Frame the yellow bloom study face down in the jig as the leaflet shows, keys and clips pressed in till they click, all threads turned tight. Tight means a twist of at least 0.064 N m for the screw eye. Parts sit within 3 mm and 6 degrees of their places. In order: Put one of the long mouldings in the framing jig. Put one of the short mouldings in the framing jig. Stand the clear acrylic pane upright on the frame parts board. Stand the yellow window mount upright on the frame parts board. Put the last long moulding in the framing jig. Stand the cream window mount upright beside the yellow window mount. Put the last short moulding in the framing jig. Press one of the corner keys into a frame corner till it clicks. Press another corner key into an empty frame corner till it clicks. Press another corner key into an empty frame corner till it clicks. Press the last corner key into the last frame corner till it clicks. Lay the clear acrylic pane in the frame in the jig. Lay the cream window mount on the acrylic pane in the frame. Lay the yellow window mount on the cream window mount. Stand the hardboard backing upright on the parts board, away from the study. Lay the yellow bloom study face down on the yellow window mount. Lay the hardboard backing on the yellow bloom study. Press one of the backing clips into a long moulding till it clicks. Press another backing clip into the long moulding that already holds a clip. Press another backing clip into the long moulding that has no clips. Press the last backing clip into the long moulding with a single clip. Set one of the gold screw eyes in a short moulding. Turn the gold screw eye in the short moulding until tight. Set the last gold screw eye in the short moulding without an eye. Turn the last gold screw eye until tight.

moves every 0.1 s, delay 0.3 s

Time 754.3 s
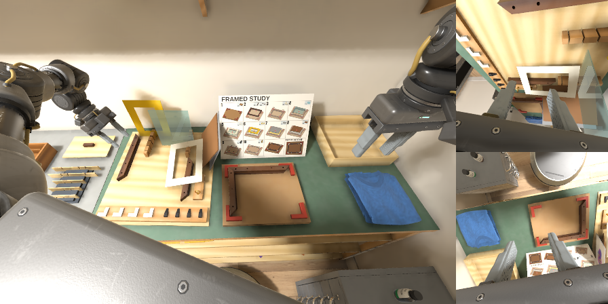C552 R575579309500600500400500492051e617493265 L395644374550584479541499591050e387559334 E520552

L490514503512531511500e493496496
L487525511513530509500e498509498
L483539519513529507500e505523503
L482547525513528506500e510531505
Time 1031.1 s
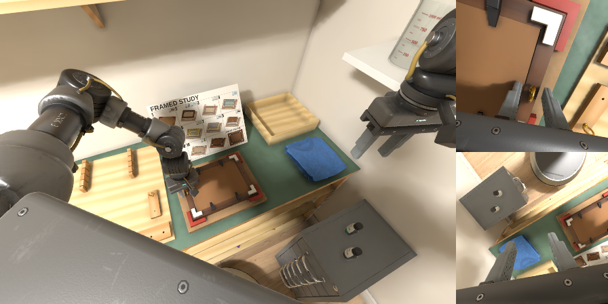C552 R575580309500600500400500492051e617494266 L459680335500600500415500448033e413571345 E520552

L500499500500447500500
L500500500500447500500
L500500500500447500500e498504498
L500500500500448500500
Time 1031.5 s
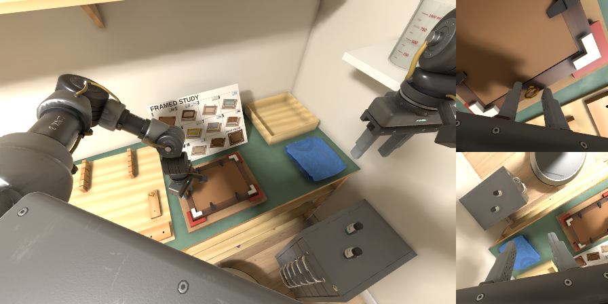C552 R575580309500600500400500492051e617494266 L459680335500600500471500404033e411573344 E520552

L501500500500447500500
L500500499500447500500
L500500500500447500500
L500500500500448500500e498504498
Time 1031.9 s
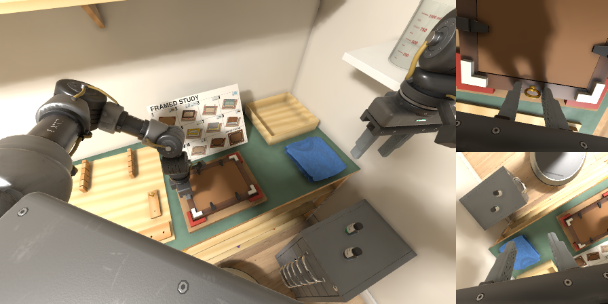C552 R575580309500600500400500492051e617494266 L459680335500600500543500410033e409575343 E520552

L500500500500459500500
L500499500500478500500
hold
hold
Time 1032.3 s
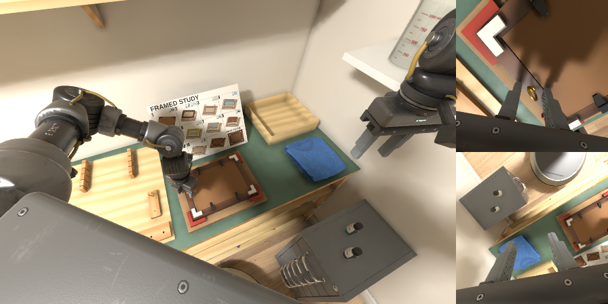C552 R575580309500600500400500492051e617494266 L459680335500600500593500463033e408578341 E520552

L500500499500501500468
hold
hold
hold
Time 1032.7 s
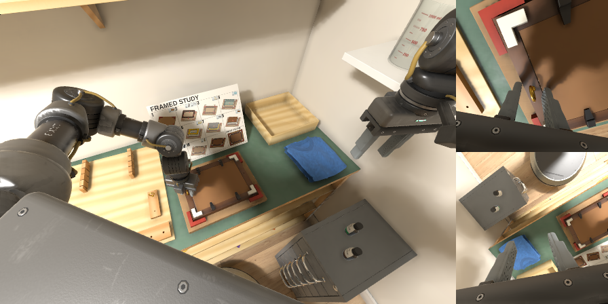C552 R575580309500600500400500492051e617494266 L459680335500600500598500481033e407578341 E520552

hold
hold
L500500501500511500500
L500500501500532500500
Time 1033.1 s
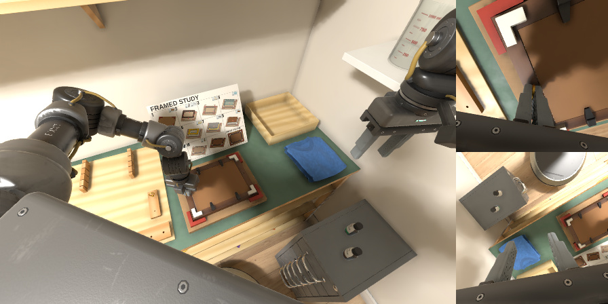C552 R575580310500600500400500492051e617494266 L459680335500600500598500481004e407578341 E520552

L500500501500549500500
L500500501500556500500
L500500501500557500500e506491505
L500500501501556500500
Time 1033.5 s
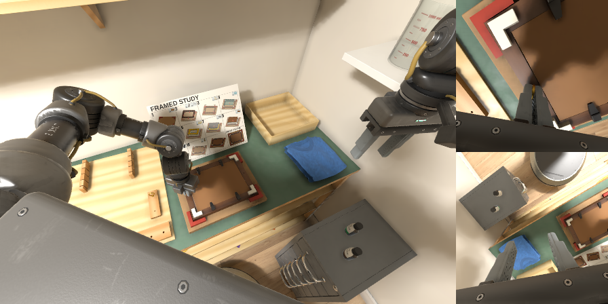C552 R575580310500600500400500492051e617494266 L459680335500600500593500463004e408578342 E520552

L500500500500556500500
L500500500500557500500
L500500500500557500500
L500500500500556500500
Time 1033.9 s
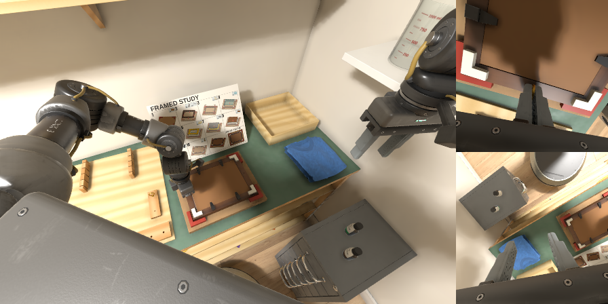C552 R575580310500600500400500492051e617494266 L459680335500600500540500408004e410575343 E520552

L500500499500545500500e505492504
L500500499500524500500
hold
hold
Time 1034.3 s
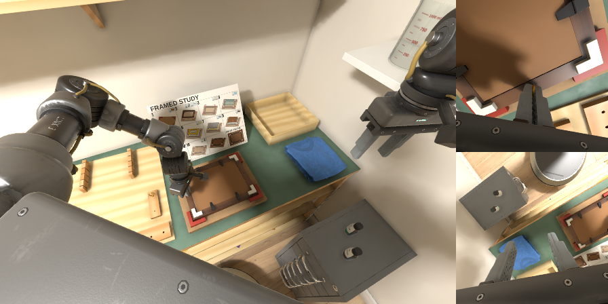C552 R575580309500600500400500492051e617494266 L459680335500600500462500407004e411573344 E520552

hold
L500500499500508500500
L500500499500516500500
L500500499500520500500
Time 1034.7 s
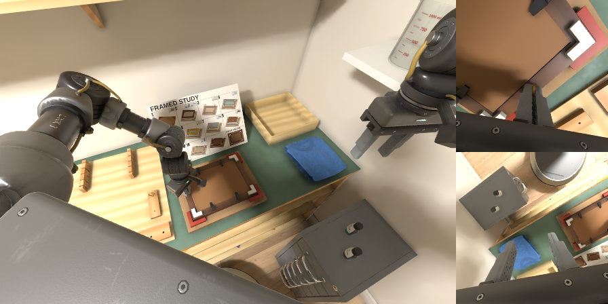C552 R575580309500600500400500492051e617494266 L459680335500600500444500417004e412571345 E520552

L500500499500519500500
L500500499500519500500
L500500499500520500500
L500500499500520500500
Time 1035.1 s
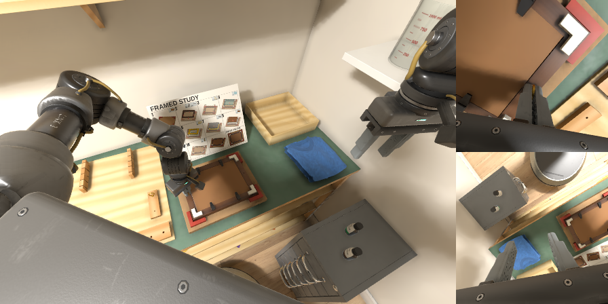C552 R575580309500600500400500492051e617494266 L459680335500600500430500428004e412571345 E520552

L500500499500519501500
L500500499500513501500
hold
L499500499500501500500
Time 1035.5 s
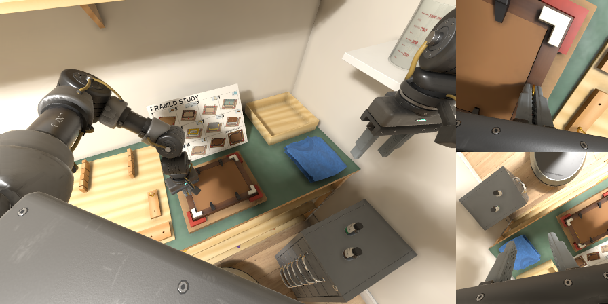C552 R575580309500600500400500492051e617494266 L459680335500600500414500450004e413570345 E520552

hold
hold
L499500499500500500517
hold
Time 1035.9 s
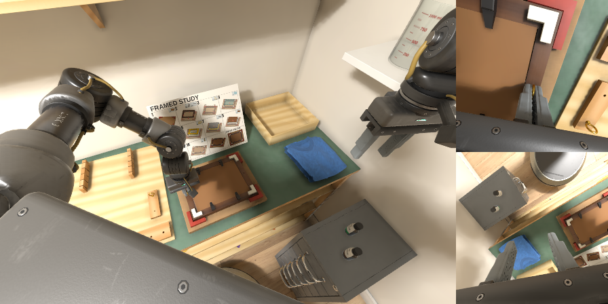C552 R575580309500600500400500492051e617494266 L459680335500600500409500460004e414570345 E520552

hold
hold
hold
hold
hold
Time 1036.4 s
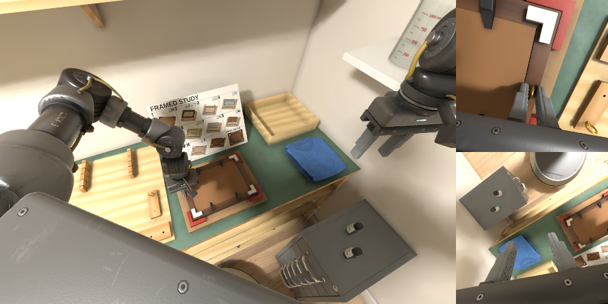C552 R575580309500600500400500492051e617494266 L459680335500600500408500460020e413570345 E520552

hold
L500495500
L500490500
L499482500500499500500
L496477500500497500500
L488475501500491500500
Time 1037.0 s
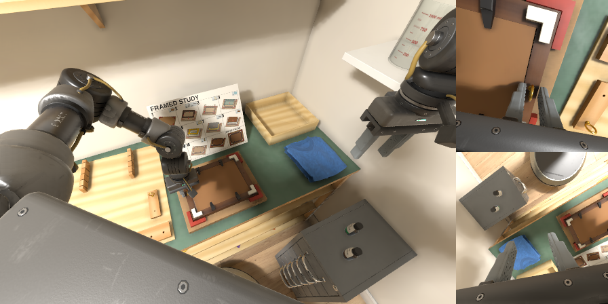C552 R575580309500600500400500492051e617494266 L459679335500600500409500460021e413570345 E520552

L478478500500483501500
L470484500500474500500
L468490501500467500500e462499482
L470496501499464500500e464501482
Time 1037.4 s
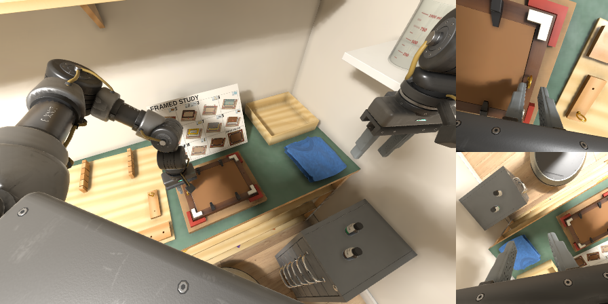C552 R575580309500600500400500492051e617494266 L457671335500600501411500455021e409564345 E520552

L474499500499464500500
L477500501500464500500
L478500501500464501500
L477501501500464501500
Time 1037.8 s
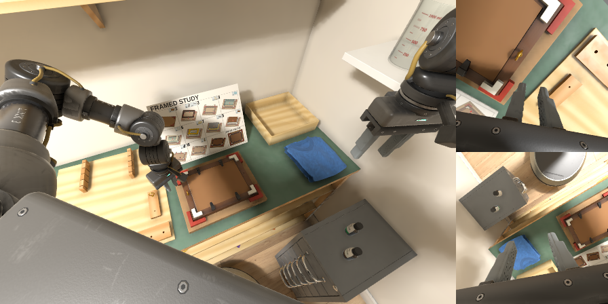C552 R575580310500600500400500492051e617494266 L445666335500600500437500422021e395562339 E520552

L476504500500464500500
L472511500500465500500
L469519501500468500500
L471527501501475500500
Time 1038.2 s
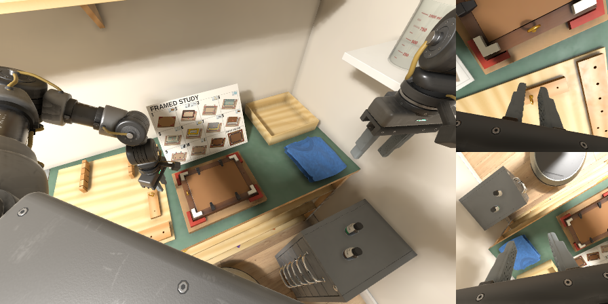C552 R575580309500600500400500492051e617494266 L436666336499600500483500401021e386562333 E520552

L477530501501482500500e492510491
L487521500500491500500
L495508500500497500500
hold
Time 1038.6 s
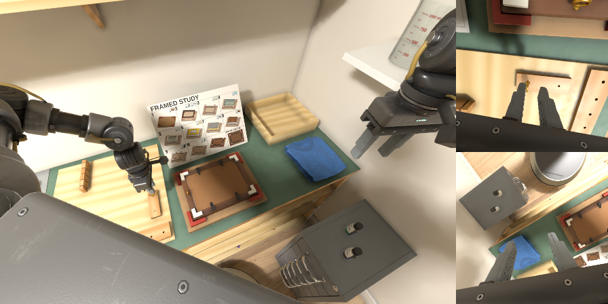C552 R575580310500600500400500492051e617494266 L424673336500600500527500404021e378565326 E520552

hold
hold
L500507500500501500500
L500515500
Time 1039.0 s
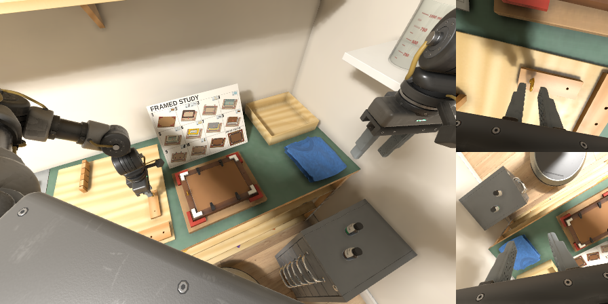C552 R575580309500600500400500492051e617494266 L421679336500600500535500406021e378566325 E520552

L500518500501501500500
L500515500
L500509500
hold
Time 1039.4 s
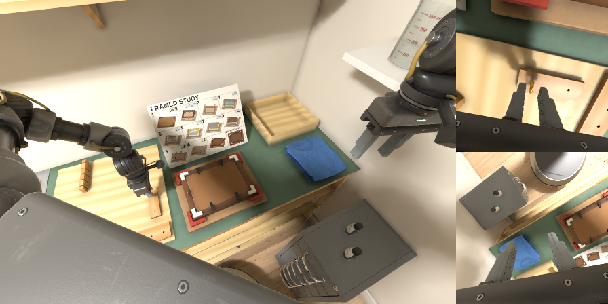C552 R575580310500600500400500492051e617494266 L421682336500600500534500406021e379568326 E520552

hold
L501499500500500500480
hold
hold
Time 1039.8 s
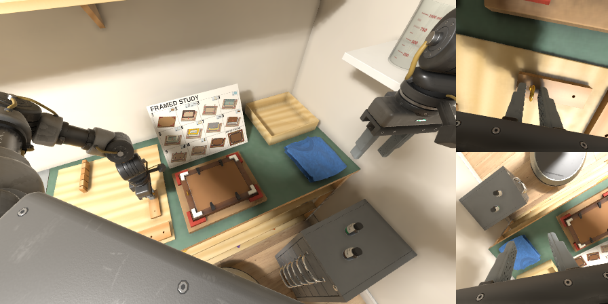C552 R575580309500600500400500492051e617494266 L421686336500600501534501406021e380571326 E520552

hold
hold
hold
L500495500
